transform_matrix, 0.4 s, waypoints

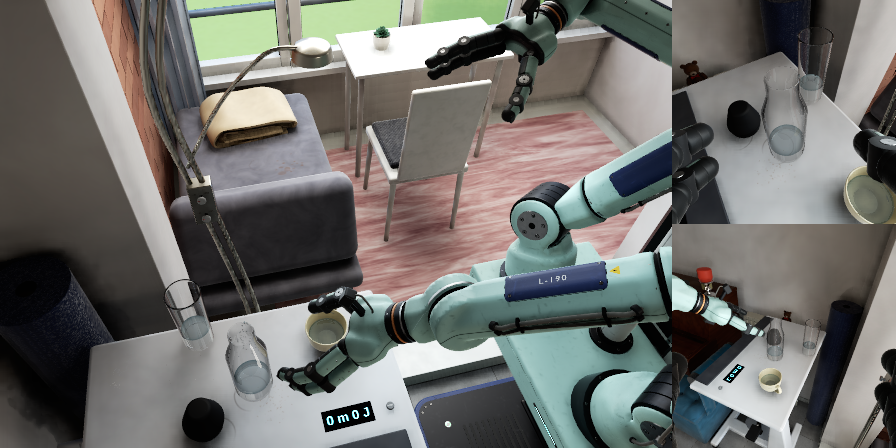R 262 -301 472, 85 36 -38, 39 -92 -1, 152, tips 0 -92 177, 15 90 178, -15 90 178. L 631 -11 229, 70 -37 -62, -47 -88 0, 114, tips 0 69 177, 15 -67 178, -15 -68 178. Camera 687 423 1000, -16 -65 -74, -97 24 0
right matrix: 0.350 0.387 0.853 0.262 0.140 -0.922 0.361 -0.301 0.926 -0.007 -0.377 0.472; gripper: 0.152; thumb: 0.000 -0.092 0.177; index: 0.015 0.090 0.178; middle: -0.015 0.090 0.178
left matrix: 0.545 -0.467 0.696 0.631 -0.287 -0.884 -0.368 -0.011 0.788 0.000 -0.616 0.229; gripper: 0.114; thumb: 0.000 0.069 0.177; index: 0.015 -0.067 0.178; middle: -0.015 -0.068 0.178

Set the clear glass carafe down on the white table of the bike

done
